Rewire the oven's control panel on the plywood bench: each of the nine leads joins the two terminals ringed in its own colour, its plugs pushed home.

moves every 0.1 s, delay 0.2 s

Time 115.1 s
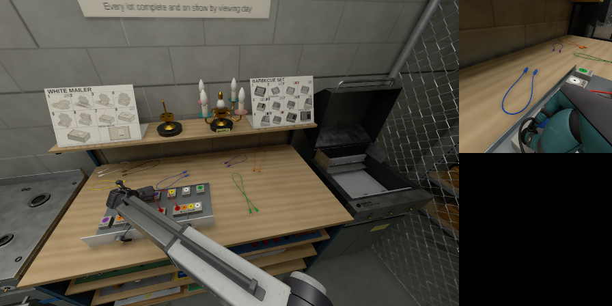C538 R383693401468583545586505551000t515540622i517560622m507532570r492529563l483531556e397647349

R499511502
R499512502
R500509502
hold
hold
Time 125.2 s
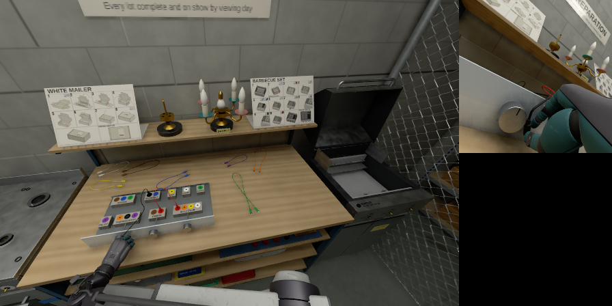C538 R384699337494577563522439576000t515541623i515564622m506537587r492532578l482532571e408669281

Ri501495499
hold
Rt500503498i499506501
Rt500508496i499501500m501498498r500499497l500500498
Rt500507497i500501500m501498496r500499496l501499496
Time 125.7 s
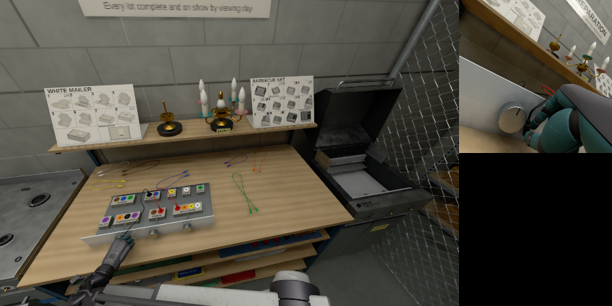C538 R384699337494577563522439576000t515541623i516560622m506537587r492532578l482532571e408669281

R500499501t500506498i500498500m501498496r500499496
R500497502t499504499m500498496r500499496l501499496
R501495502m500498496r500499496l501500497
R501494501t499505499i500498500m500498496r500499496l501500497
R501493501t499506499m500498496r500499496l501500498
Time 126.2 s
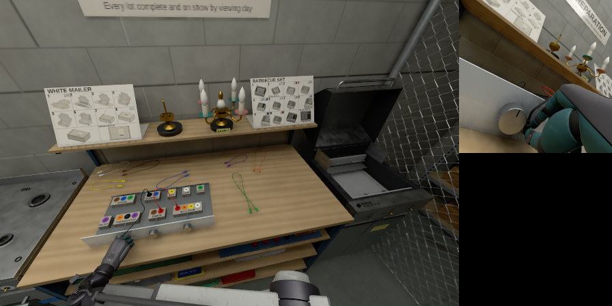C538 R383698337494577563522439576000t516544621i516562622m506537584r492530574l483531566e407669281

R501492501t499506498i500497499m500498496r500499496l501500498
R501493501t499500500m500500504r499502506l499501507
Ri501497499
Ri499505501
Rl500501503
